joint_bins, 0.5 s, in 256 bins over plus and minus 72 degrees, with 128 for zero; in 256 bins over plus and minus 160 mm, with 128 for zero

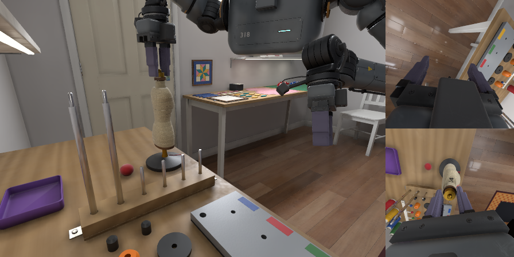R joints 125 34 -121 115 -69 22 80, 442 -179 279, 0 0 -100, -100 4 0, 33. L joints 0 43 -43 142 30 -108 111, 329 224 123, 31 18 -93, 95 -10 30, 94. Torso joints 424. Base. Camera 860 217 297, -78 -54 -31, -56 83 -2

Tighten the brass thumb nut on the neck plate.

135 124 118 129 137 132 28 89 128 128 128 128 128 128 128 255 128 128 128 128
